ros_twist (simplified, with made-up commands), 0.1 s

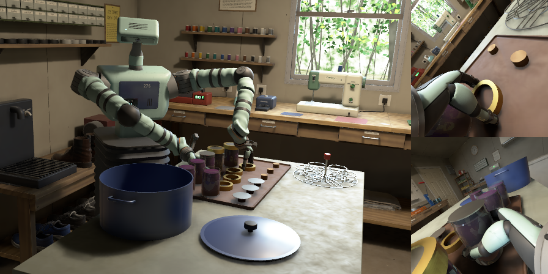R 476 189 44, 64 69 -34, 73 -69 0, 56, tips 14 4 105, 20 71 105, 6 73 105. L 428 400 20, 0 0 -100, 62 -79 0, 69, tips 13 2 105, 20 -82 107, 5 -78 105. Base. Camera 2020 -573 571, -88 42 -23, 42 91 5

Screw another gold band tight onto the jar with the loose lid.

right_twist: {linear: {x: 0.000, y: 0.000, z: 0.000}, angular: {x: 0.00, y: 0.00, z: 0.00}}
right_gripper: {position: 0.040}
right_thumb: {thumb_x: -0.008, thumb_y: -0.003, thumb_z: 0.012}
right_index: {index_x: 0.000, index_y: 0.000, index_z: 0.000}
right_middle: {middle_x: -0.004, middle_y: 0.009, middle_z: 0.000}
left_twist: {linear: {x: -0.001, y: 0.007, z: 0.009}, angular: {x: 0.00, y: 0.00, z: 0.00}}
left_gripper: {position: 0.052}
left_thumb: {thumb_x: 0.000, thumb_y: 0.000, thumb_z: 0.000}
left_index: {index_x: 0.000, index_y: 0.000, index_z: 0.000}
left_middle: {middle_x: -0.003, middle_y: 0.016, middle_z: 0.000}
cmd_vel: {linear: {x: 0.000, y: 0.000}, angular: {z: 0.00}}
